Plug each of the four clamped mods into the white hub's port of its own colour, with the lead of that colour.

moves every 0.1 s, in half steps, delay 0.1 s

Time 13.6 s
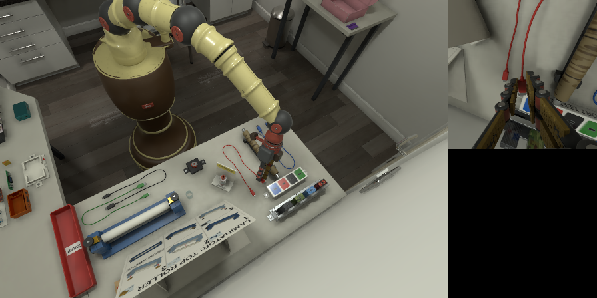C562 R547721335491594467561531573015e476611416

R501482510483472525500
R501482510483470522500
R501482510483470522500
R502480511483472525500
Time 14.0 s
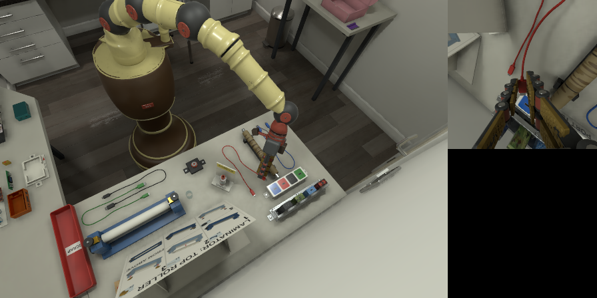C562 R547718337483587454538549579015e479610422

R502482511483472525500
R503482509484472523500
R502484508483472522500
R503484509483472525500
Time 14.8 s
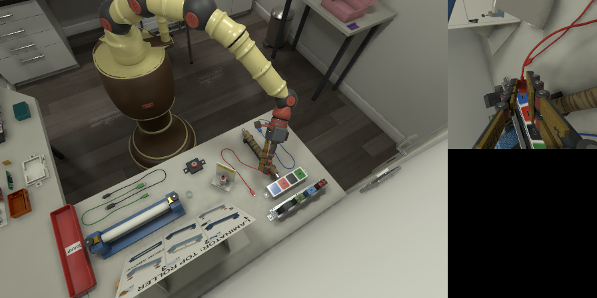C562 R550713340481567429485570570015e483609431

R508488506483472525500
R510488507483472525500
R510490507486472524500
R511488505486472524500
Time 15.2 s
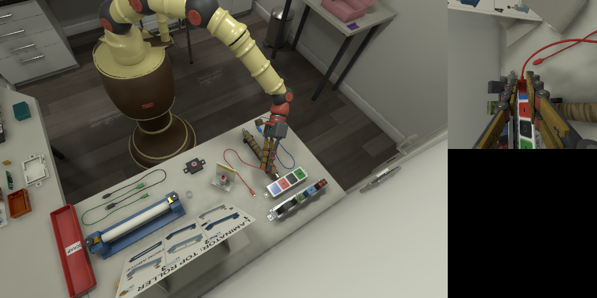C562 R553711341485556418459572556015e485610435

R509490504484472523500
R509492504483472525500
R509492504483472525500
R512492503485472526500
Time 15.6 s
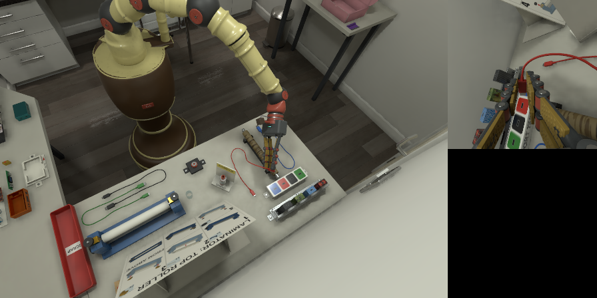C562 R555710342494545411437568538015e485611437

R511494502485472526500
R513492502486472524500
R512492501484472523500
R512492501483470525500
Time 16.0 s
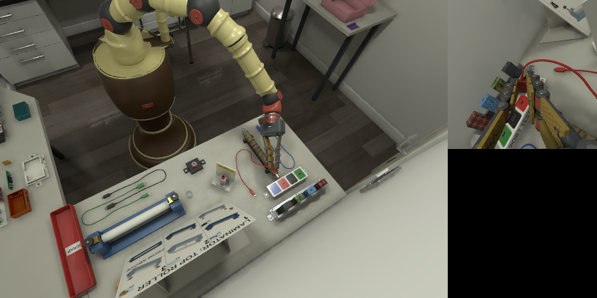C562 R558710342505535407420557517015e485611437

R512492501483470525500
R513494499484472523500
R512494496484472523500
R512494496486472524500
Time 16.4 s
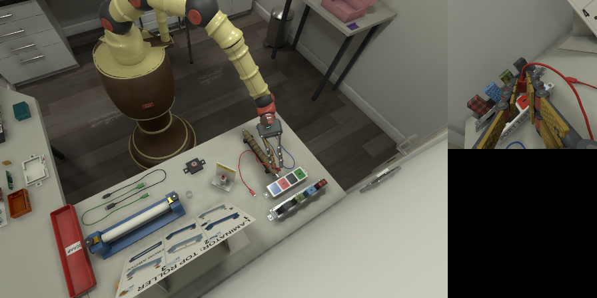C562 R562709341519527406410543494015e483612436

R512494496485470526500
R513492495486470524500
R514494490486470524500
R512496486488472525500
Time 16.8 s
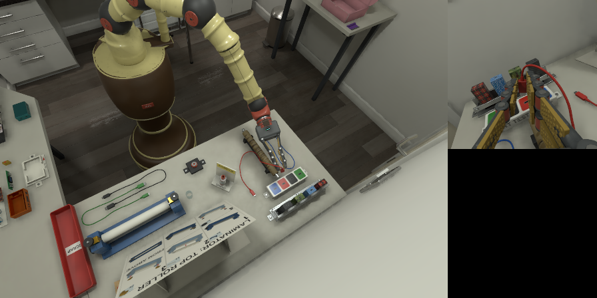C562 R565708340534522409407524471015e481611433

R510500485489472527500
R510504482491474528500
R510518475493478522500
R512532472496486514500
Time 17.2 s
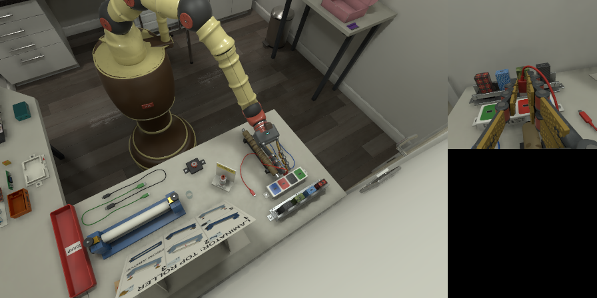C562 R568710337547523415412504453015e478611428

R509540480
R503536492
R497520501
hold
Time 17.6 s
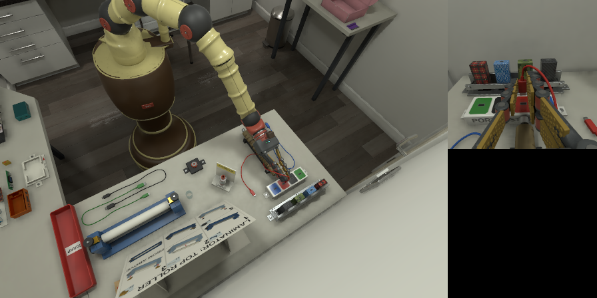C562 R570718333549524416414500449015e479618425

hold
hold
R496502502498498499500
R495510504
